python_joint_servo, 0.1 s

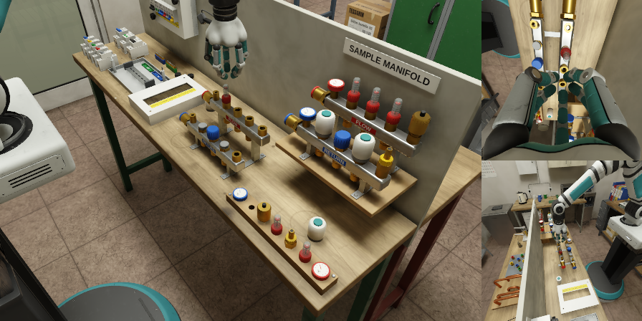R joints 0 31 95 0 54 51, 628 4 256, 1 0 -100, 64 -77 0, 23, tips 0 -20 146, 18 -7 146, 13 14 146, -9 17 146, -19 -4 146. Torso joints 842. Base. Camera 93 -744 768, 45 59 -68, 78 -62 -2
arm.servo_j([-0.005, 0.536, 1.657, 0.000, 0.942, 0.887])
arm.gripper.move(0.023)
arm.move_thumb(0.000, -0.020, 0.146)
arm.move_index(0.018, -0.007, 0.146)
arm.move_middle(0.013, 0.014, 0.146)
arm.move_ring(-0.009, 0.017, 0.146)
arm.move_little(-0.019, -0.004, 0.146)
torso.move(0.842)
base.move(0.000, 0.000, 0.000)

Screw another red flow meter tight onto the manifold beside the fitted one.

arm.servo_j([0.075, 0.500, 1.688, 0.002, 0.956, 0.649])
arm.gripper.move(0.024)
arm.move_index(0.019, -0.007, 0.147)
arm.move_middle(0.012, 0.016, 0.147)
arm.move_ring(-0.011, 0.017, 0.146)
arm.move_little(-0.019, -0.005, 0.146)
